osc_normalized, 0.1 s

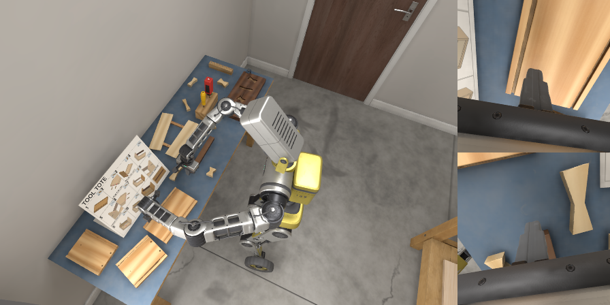R 500 -29 59, 4 5 -100, 96 -27 3, 0. L 580 253 60, 1 -6 -100, -96 27 -3, 0. Base. Camera 149 643 1473, 10 -51 -85, -97 -24 3

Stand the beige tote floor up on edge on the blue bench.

[0.033, 0.100, 0.024, -0.023, -0.072, -0.011, 1.00, 0.057, 0.097, 0.021, -0.021, -0.066, -0.025, 1.00, 0.000, 0.000, 0.000]
